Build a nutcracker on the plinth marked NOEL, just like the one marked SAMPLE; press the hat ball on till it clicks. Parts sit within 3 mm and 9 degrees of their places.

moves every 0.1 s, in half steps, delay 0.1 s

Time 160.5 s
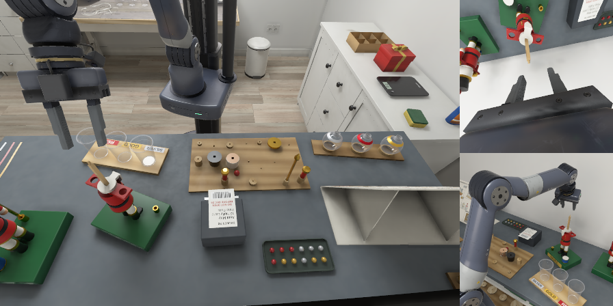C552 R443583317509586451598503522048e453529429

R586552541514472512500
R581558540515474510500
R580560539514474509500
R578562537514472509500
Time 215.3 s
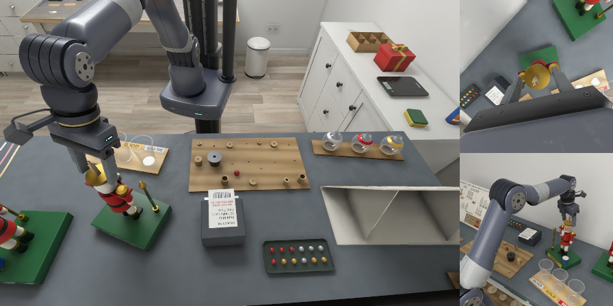C552 R436604313492597477406500534064e452540411

R528476526499502502500
R546490544
R562514560497504500500
R567532567497504500500
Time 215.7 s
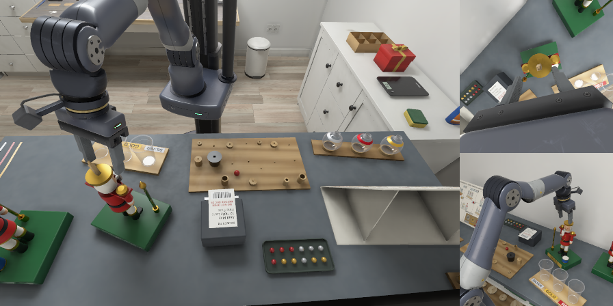C552 R441600318491597476406500535064e454536416

R568538568497504500500
R570542566497504500500
R569544564497504500500
R568544565497504500500
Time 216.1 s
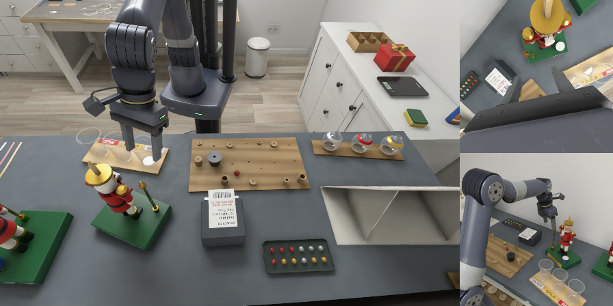C552 R456608332489596474408500538064e460529429

R568544565497504500500
R566546564499504502500
R565548563499502502500
R565548560497502500500
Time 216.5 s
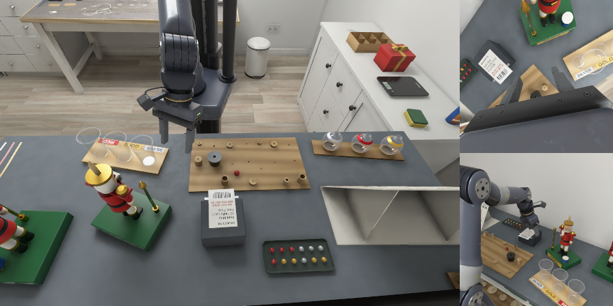C552 R472619346487595472409499541064e464526437

R565550560497504500500
R562556560497504500500
R556560555
R545562543498502499500
